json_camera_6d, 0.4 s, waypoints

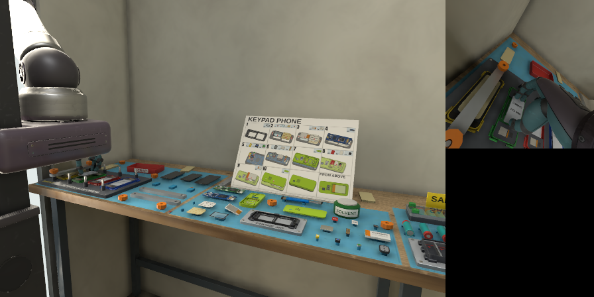R -535 83 1138, -1 99 17, 46 -14 87, 45, tips 14 11 124, 24 69 125, 6 72 125, -10 43 56, -22 42 51. Base. Camera 1130, 2 -99 -17
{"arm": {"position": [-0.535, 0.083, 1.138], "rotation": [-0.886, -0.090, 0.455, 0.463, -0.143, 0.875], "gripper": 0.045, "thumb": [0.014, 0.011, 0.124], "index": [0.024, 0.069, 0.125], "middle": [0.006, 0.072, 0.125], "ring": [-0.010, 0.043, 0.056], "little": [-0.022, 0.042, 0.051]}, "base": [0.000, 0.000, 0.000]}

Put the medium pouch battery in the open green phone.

{"arm": {"position": [-0.535, 0.096, 1.141], "rotation": [-0.886, -0.090, 0.455, 0.463, -0.143, 0.875], "gripper": 0.030, "thumb": [0.015, 0.026, 0.122], "index": [0.023, 0.063, 0.124], "middle": [0.006, 0.065, 0.123], "ring": [-0.011, 0.042, 0.056], "little": [-0.022, 0.042, 0.051]}, "base": [0.000, 0.000, 0.000]}
